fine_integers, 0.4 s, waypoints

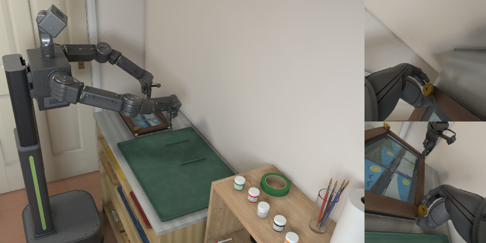R 641 -153 894, 0 0 -100, 40 92 0, 31, tips 13 17 105, 20 61 105, 5 61 105, -8 34 55, -18 33 50. L 637 158 894, 0 0 -100, -39 -92 0, 30, tips 12 -18 104, 20 -60 105, 5 -61 105, -8 -34 55, -18 -33 49. Base. Camera -143 -1773 2000, 40 75 -52, 90 -44 6
64092,-15337,89412,-6399,-30713,17,3087,1290,1734,10471,1964,6106,10518,523,6055,10501,-846,3413,5528,-1786,3330,4986,63732,15808,89389,30748,-6329,42,2968,1235,-1800,10400,2022,-5995,10474,476,-6060,10493,-831,-3410,5525,-1815,-3310,4942,0,0,0

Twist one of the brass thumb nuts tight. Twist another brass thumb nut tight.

64015,-15258,89417,-5441,-30945,-78,3123,1215,1674,10432,1962,6123,10517,457,6118,10502,-850,3421,5488,-1798,3250,5051,63645,15792,89528,30930,-5410,-11,2940,1254,-1785,10404,2021,-6006,10474,471,-5974,10486,-841,-3443,5451,-1792,-3314,4947,4,71,1
